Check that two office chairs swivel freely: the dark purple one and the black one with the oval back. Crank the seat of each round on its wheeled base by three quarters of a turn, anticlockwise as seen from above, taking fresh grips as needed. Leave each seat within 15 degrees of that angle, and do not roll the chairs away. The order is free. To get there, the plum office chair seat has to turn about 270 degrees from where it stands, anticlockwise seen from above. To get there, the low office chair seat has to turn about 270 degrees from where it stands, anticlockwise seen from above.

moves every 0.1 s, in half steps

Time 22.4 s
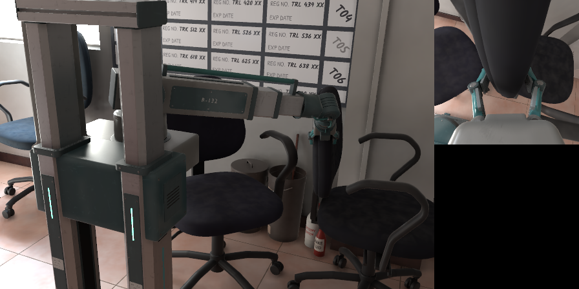C520 R596628622515571569599491488064e564584575

R553504402498456502500
R561504406498456502500
R568504409498456502500
R572504414498456500500
R572504424498458500500
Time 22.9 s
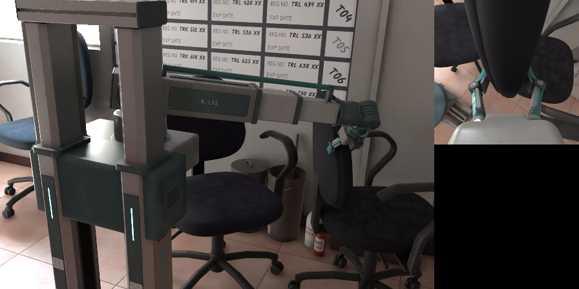C520 R607628601491571570597491522064e588584558

R567504436498464500500
R558506452498472500500
R545506468498480500500
R530506483498488500500
hold
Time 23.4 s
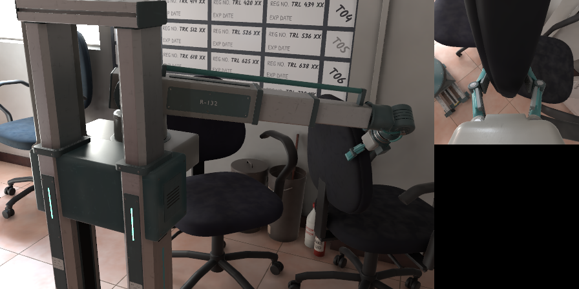C520 R617628591476571566590491543064e606585551

hold
hold
R506506503498500500520
hold
hold
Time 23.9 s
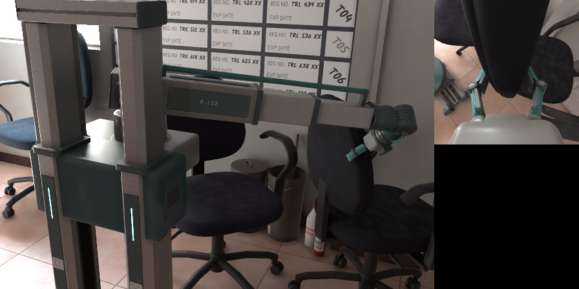C520 R618629591476571566590491543072e607585551

R502500498
hold
hold
R502496498500502500512
R507482487
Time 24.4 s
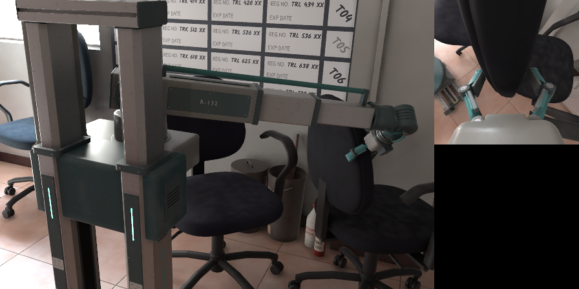C520 R618628590476571566590491543084e607585551

R511460474
R520428461500504500500
R526398462500510500500
R526380481500516500500
R522372510500522500500
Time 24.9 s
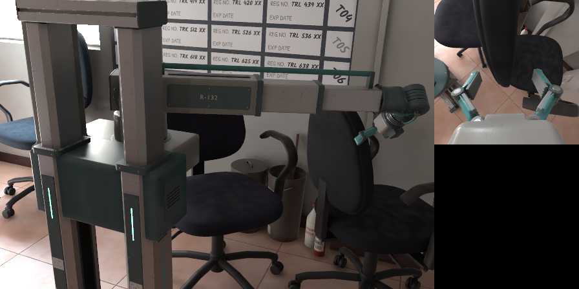C520 R623610584481572567593491537096e609571545

R518376544498530498500
R515384570499534496500
R511398592499538496500
R510412606499542496500
R508426618499544496500
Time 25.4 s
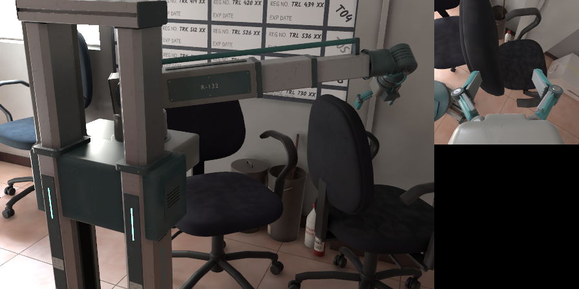C520 R626587601501573568599489511096e602549557

R506438625499544494500
R508448630497546493500
R507460632497548493500
R509470632495548493500
R509482632495548493500
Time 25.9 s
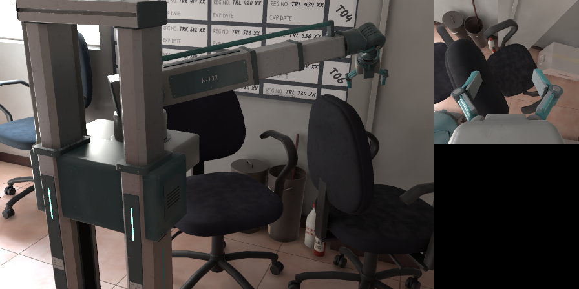C520 R628577629527575561596484477096e591539584

R509492632495548493500
R507504632493548495500
R508514630493548495500
R510524630493548497500
R510536628493548497500
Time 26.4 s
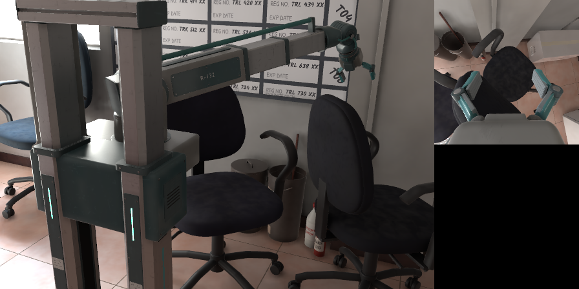C520 R630579658548576543581479446096e582539617

R510546626493546497500
R509560622490546498500
R508568616490546498500
R509578612490544498500
R508586605492542500500
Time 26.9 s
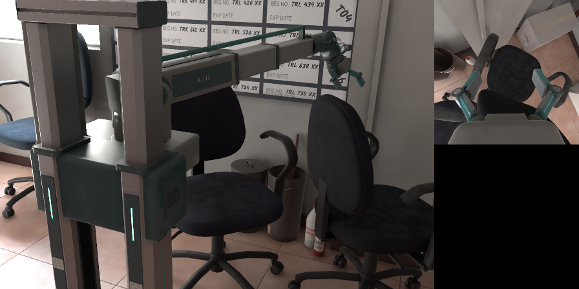C520 R633593683560578519558473423096e580549653

R507596599492538500500
R509600593492536500500
R508608585492534500500
R507612579493534503500
R506618573493532503500
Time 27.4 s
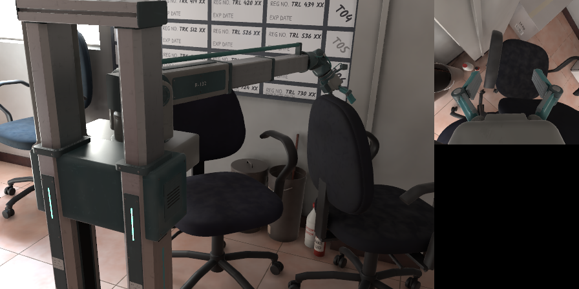C520 R635616702561579498536469412096e583568683

R508620563493530503500
R509612551494526501500
R511594537496522501500
R510568520496516501500
R508542510498512502500
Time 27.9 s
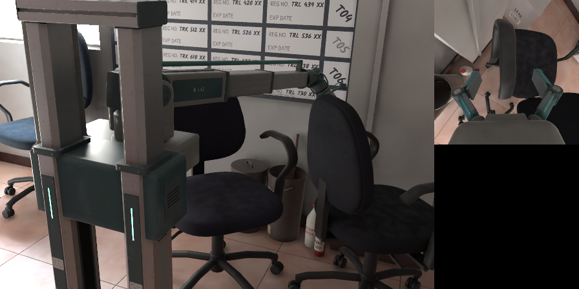C520 R637637711559579484521466408096e587588701

R506522503
hold
hold
hold
R520524492
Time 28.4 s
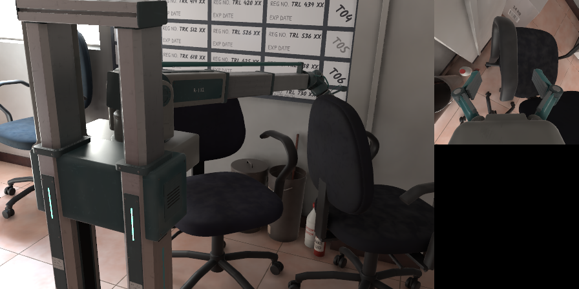C520 R638639712558579483519466408096e588591703

R541548486498500500500
R557568480
R557572480498502498460
R546556484500502498460
R531540490500500498460
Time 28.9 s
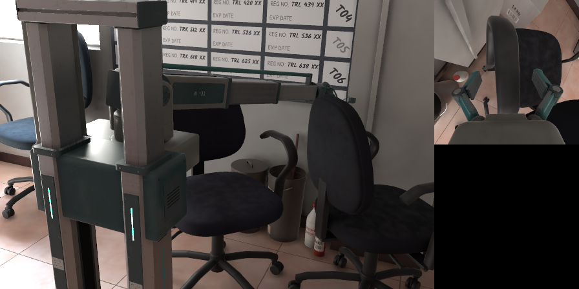C520 R648652708559579481518465408094e597602701

R515522495500500500500
R507508497500500500460
R502502498500500500460
R500500500500500500460
R500500500500500500460
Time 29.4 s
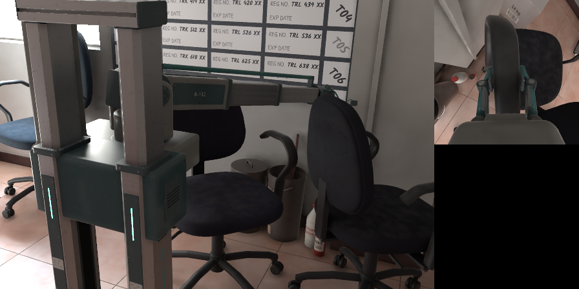C520 R650653707559579481518465408043e599604700

R500502502500500500490
R500502502500500500490
R500502502500500500490
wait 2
R488502500500494500500
R472502497500488500500
R451502491500478500500
R432502483500468500500
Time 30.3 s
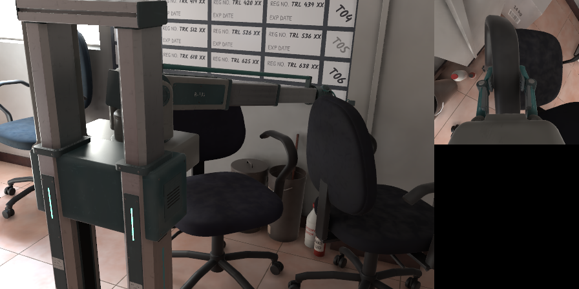C520 R646653706560579484523465409043e595604697

R415502474500460500500
R405502463500454500500
R403502455500452500500
R404502449500452502500
R409502442500452502500
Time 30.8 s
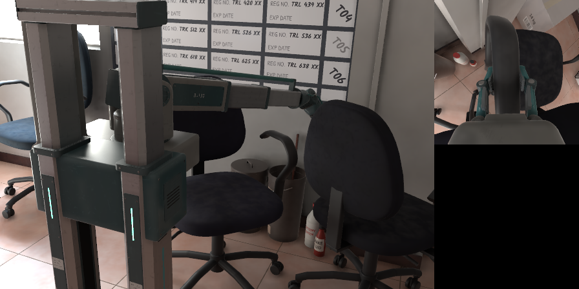C520 R627653698562578504550465421043e575604678

R415502435500452502500
R418502429498452502500
R425502423498452502500
R430502417498452502500
R437502413498452502500
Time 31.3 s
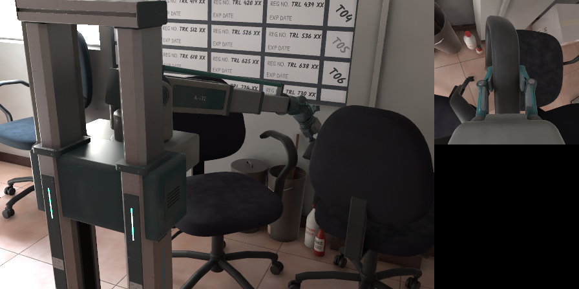C520 R610653683556578526575465443043e560603651

R444502410498452500500
R451502407498454500500
R459502407498454500500
R467502408498456500500
R473502407498458500500
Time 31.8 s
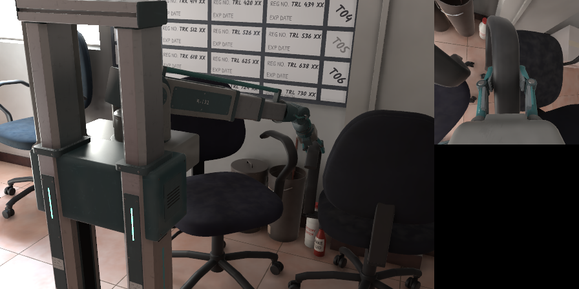C520 R599653663544578544589465472044e555602623

R480502404498458500500
R487502400496456499500
R492502395498454500500
R500502392498452500500
R507502391498452500500
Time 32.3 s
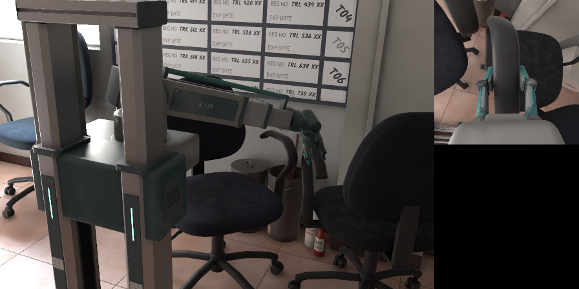C520 R595653642528578556594465502044e558602599

R516502393496452499500
R525502393496452499500
R533502394496452499500
R540504396498452500500
R548504399498452500500
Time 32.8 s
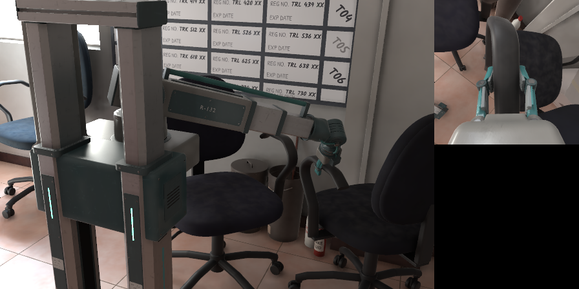C520 R599653619507578562587464535044e572602577

R555504403498452500500
R562504408496452499500
R570504412496452499500
R577504417496452499500
R582504422496452499500
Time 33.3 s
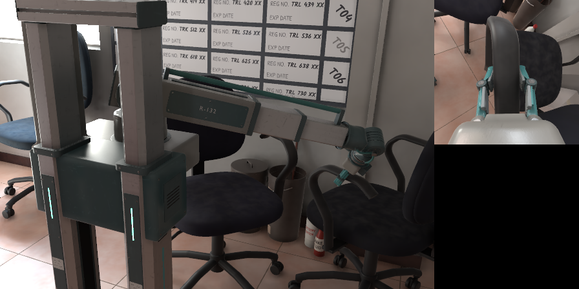C520 R611653599485578561569464563044e596603561

R580504434498454500500
R574504445498460500500
R561504459498468500500
R548504473496476499500
R529504485
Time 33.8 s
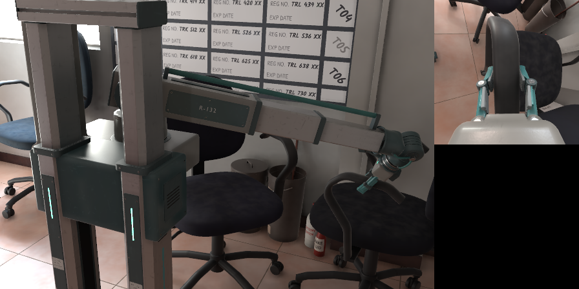C520 R625653587469578555550464579044e618603554

R517504495
hold
hold
R506504503498498500520
hold
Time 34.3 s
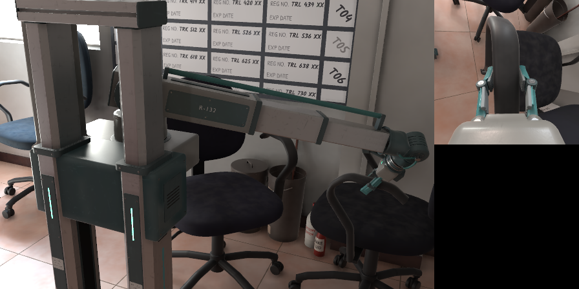C520 R627653586468578554547464580048e620603553

hold
hold
R500500498498500500500
hold
R500496498498500500532
R502478488500502500500
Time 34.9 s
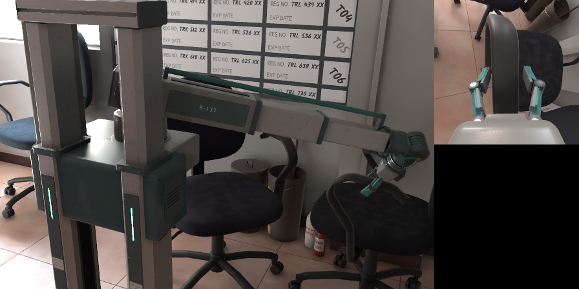C520 R627654586468579553547465581064e621603554

R499458484500506500500
R473440495500518500500
R439434521500532500500
R409448550500540500500
R395468567502544500500
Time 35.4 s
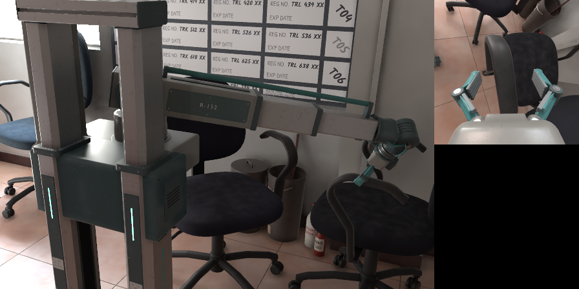C520 R619643588477579557559465573096e608593554

R393486581502546498500
R396500588502546498500
R400510595502546498500
R406520598502546500500
R413528601502546500500
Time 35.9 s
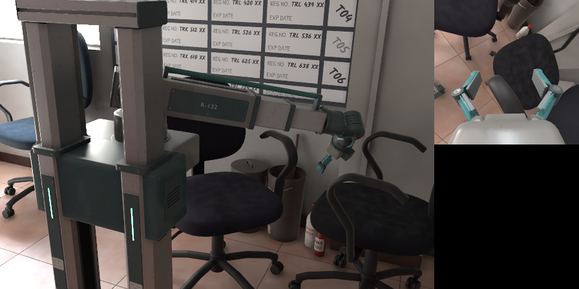C520 R597643608498578562580464548096e574593567

R421534605502544498500
R433546607502542498500
R446556610503540496500
R463570609503536496500
R475582607503530496500
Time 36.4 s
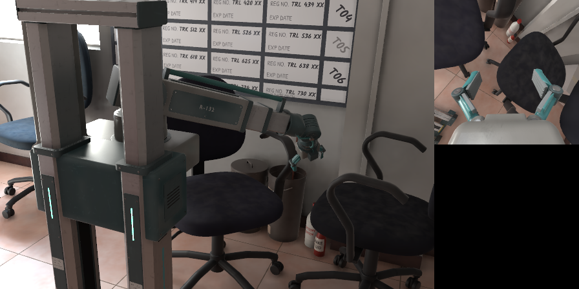C520 R584651629517577561590463523096e551601586

R486592603502522498500
R492596596502514498500
R492590582502508498500
R491578566
R495556546
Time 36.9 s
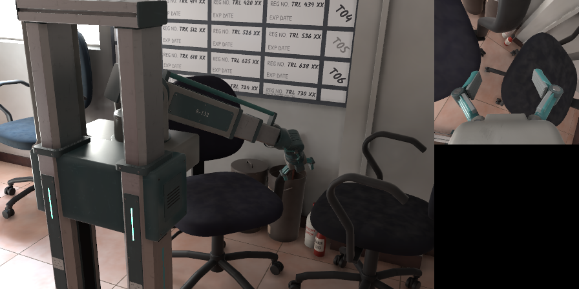C520 R581672651526576560591461510096e547619604

R498538530
R501520516
hold
hold
hold
hold
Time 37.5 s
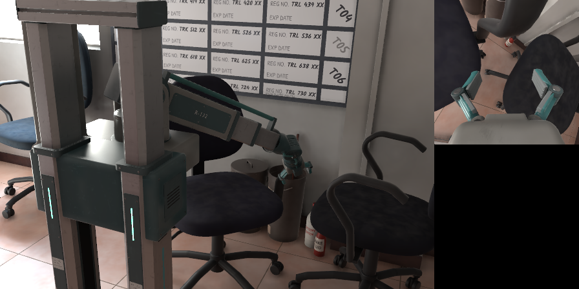C520 R581677655526576560591461510096e547623608

R500492500e500492500
R500482500e500482500
R500468500e500466500
R500454500e500454500
R500442500e500442500
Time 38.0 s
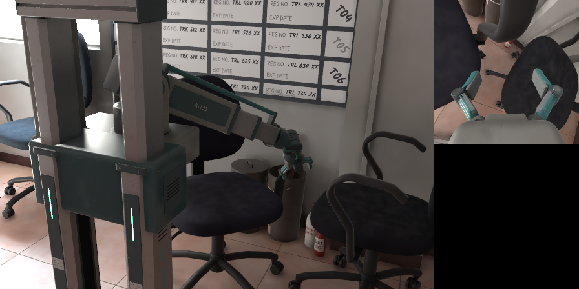C520 R581671655526576560591461510096e548618608

R500432500e500432500
R500430500e498430500
R500432500e498432500
R500440500e500440500
R500442500e500442500
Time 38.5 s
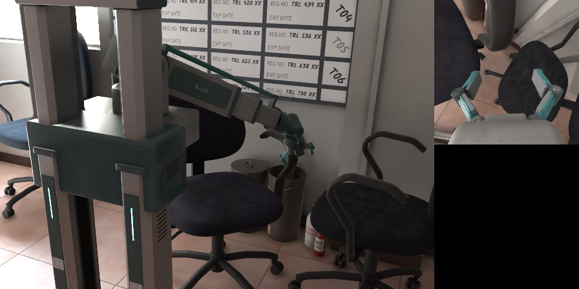C520 R581657655526576560591461510096e547604608

R500444500e500444500
R500444500e500444500
R500444500e500444500
R500444500e500444500
R500446500e500446500
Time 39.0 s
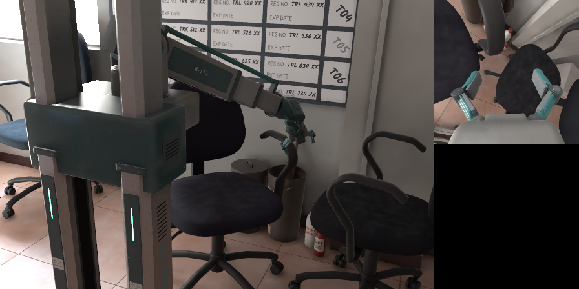C520 R581645655526576560591461510096e547592608

R500448500e500448500
R500454500e500452500
R500464500e500460500
R500478500
hold
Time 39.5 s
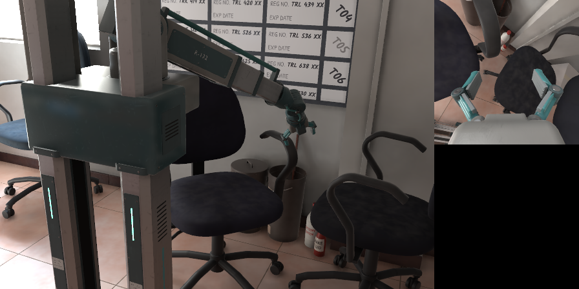C520 R581636655526576560591461510096e547582608

hold
hold
R493500505498506500500
R485508513498510502500
R476520532496516501500
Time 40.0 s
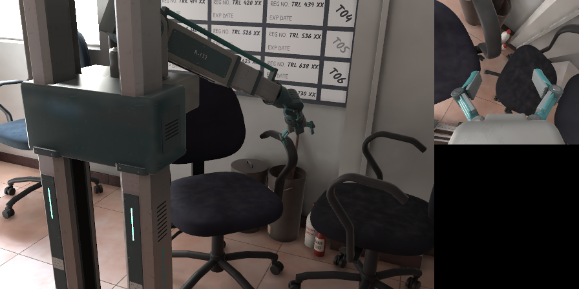C520 R579637656528576558592461507096e546582609

R471528547494518501500
R463530554494518501500
R460526551496518501500
R466524540498518502500
R476522532498516500500
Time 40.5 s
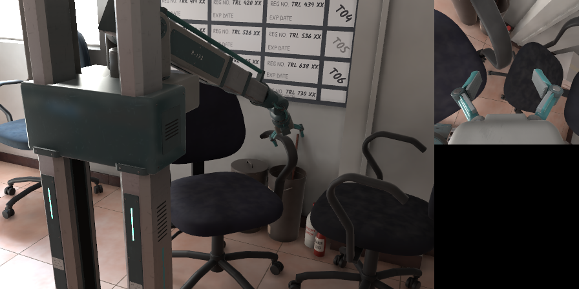C520 R572643666535579551592462495096e537586621

R488518522498512500500
R497514516500508500500
hold
hold
hold
hold
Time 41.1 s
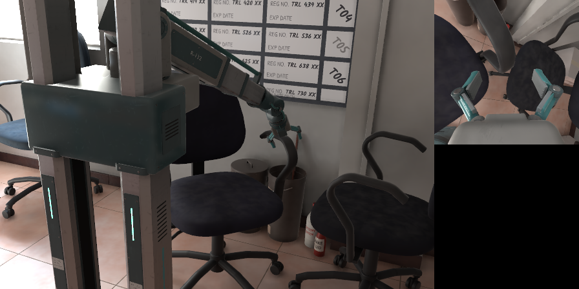C520 R571645669537579549592462491096e535589625

R513526515
R525554531
R536576544
R536578546500502500460
R530562536500502500460
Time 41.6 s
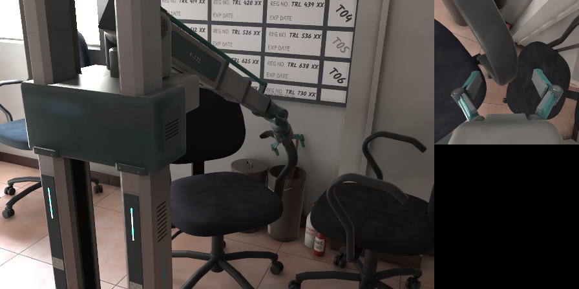C520 R577658676538579549592462491094e540599632

R519542526500500500460
R510522514500500500460
R503508505500500500460
R500502500500500500460
R500500500500500500460
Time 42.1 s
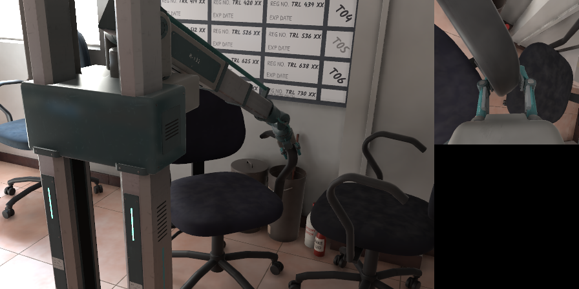C520 R579661678538579549592462490041e543604635

R498500500500500500490
R498500500500500502490
R498500500500500502490
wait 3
R499500514498494500500
R498500532498486500500
R495500558498476500500
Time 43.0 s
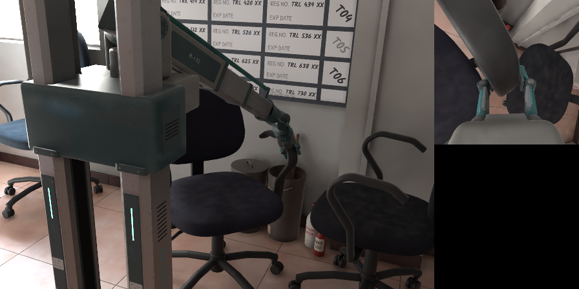C520 R579661680537579550592462492041e543604636

R491500580498468500500
R483500599498460500500
R475502611500456500500
R466500616500452500500
R459500616500450500500
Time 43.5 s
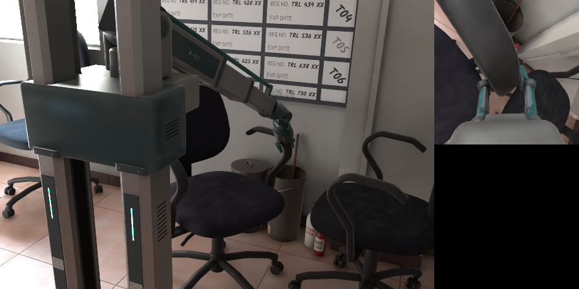C520 R575661701521579558591462518041e548605651

R450502613500450500500
R444502611498450500500
R437502606498450500500
R429502603498450500500
R424502597498450500500
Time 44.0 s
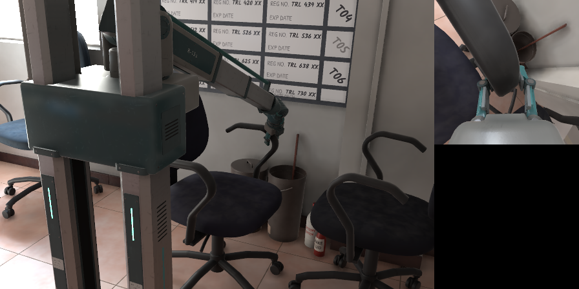C520 R562661724500579562579462549041e548606671

R417502592498450500500
R412502585498450500500
R407502580498450500500
R402502573498450500500
R397502568498450500500
